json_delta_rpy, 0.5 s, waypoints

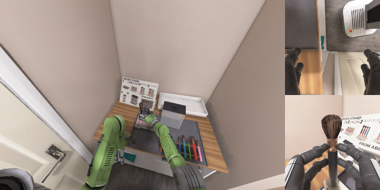R 682 48 984, 76 65 0, 65 -76 0, 16, tips 19 -16 146, 18 17 146, -18 17 146, -18 -16 146. L 365 131 987, 3 -5 -100, -98 20 -4, 126, tips 18 74 147, 18 -74 147, -18 -74 147, -18 74 147. Base. Camera 118 5 1606, 78 5 -62, 6 -100 0

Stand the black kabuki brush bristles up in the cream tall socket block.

{"right": {"position": {"x": 0.5, "y": -0.8, "z": -37.4}, "grip": 0.01, "thumb": {"thumb_x": 0.0, "thumb_y": 12.5, "thumb_z": -5.2}, "index": {"index_x": 0.0, "index_y": -19.4, "index_z": -8.0}, "middle": {"middle_x": 0.0, "middle_y": -20.5, "middle_z": -8.8}, "ring": {"ring_x": 0.0, "ring_y": 18.4, "ring_z": -8.3}}, "left": {"position": {"x": 0.1, "y": 0.0, "z": 0.0}, "rotation": {"roll": -0.1, "pitch": 0.0, "yaw": 0.0}}, "base": {"forward": 0.1, "left": 0.1, "turn_left": 0.0}}
